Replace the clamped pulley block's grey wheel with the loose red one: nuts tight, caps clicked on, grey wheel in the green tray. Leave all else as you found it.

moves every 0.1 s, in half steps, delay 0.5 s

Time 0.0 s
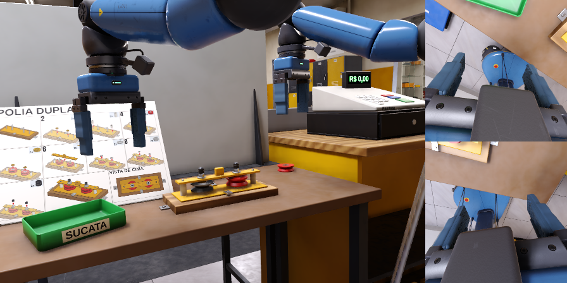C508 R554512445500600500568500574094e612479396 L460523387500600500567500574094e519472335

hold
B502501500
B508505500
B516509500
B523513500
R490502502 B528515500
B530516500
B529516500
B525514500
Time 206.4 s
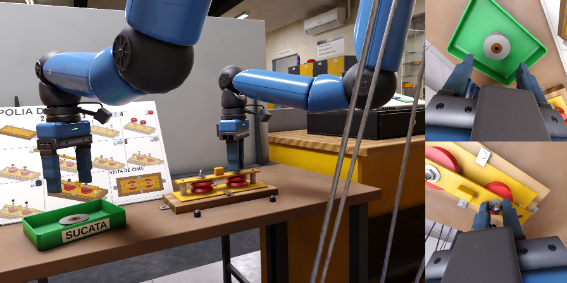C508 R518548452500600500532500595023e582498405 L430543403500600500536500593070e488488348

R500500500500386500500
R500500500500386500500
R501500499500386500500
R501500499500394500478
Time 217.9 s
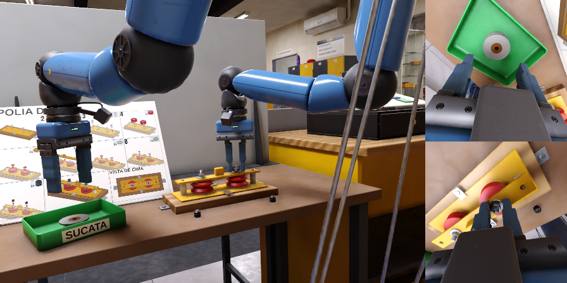C508 R517548452500600501600500504023e582498405 L430543403500600500536500593070e488488348

R500498500500388500500
R500500500500386500500
R500500500500386500500
R500500500500386500500
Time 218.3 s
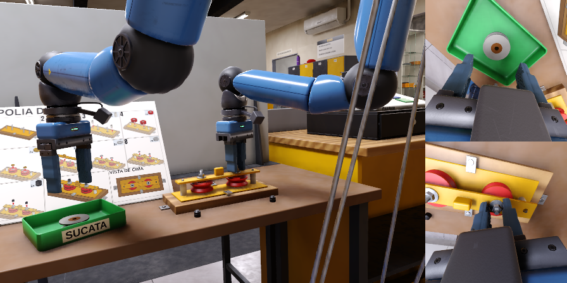C508 R517549452499600500561500579023e582498405 L430543403500600500536500593070e488488348

R501500499500386500500
R501498499500386500500
R500498500501388501500
R500500500501388501500
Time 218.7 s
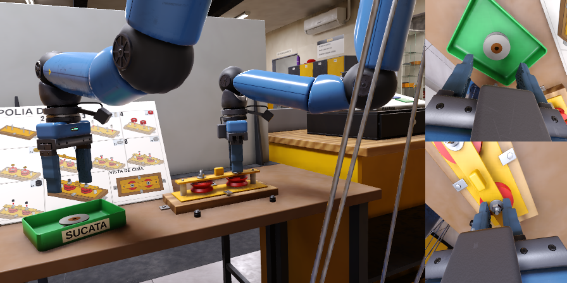C508 R517548452499600500479500598023e582498405 L430543403500600500536500593070e488488348

R500500500500394500478
R500500500500434500500
R500500500500478500500
hold
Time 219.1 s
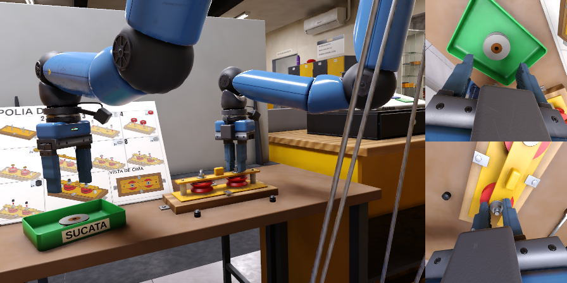C508 R518548452500600499411500546023e582498405 L430543403500600500536500593070e488488348

hold
R500498500
hold
hold
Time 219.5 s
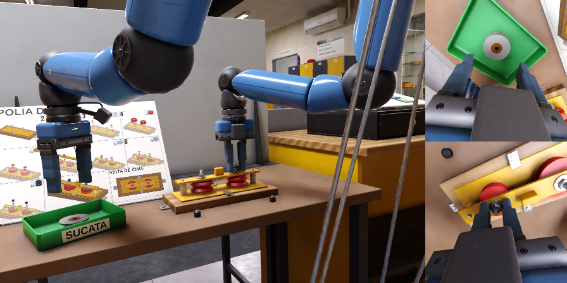C508 R517548452500600499403500477023e582498405 L430543403500600500536500593070e488488348

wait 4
R500498500500548500500
R500498500500596500500
R500498500500612500500
R500498500500614500500
R500498500501614499500
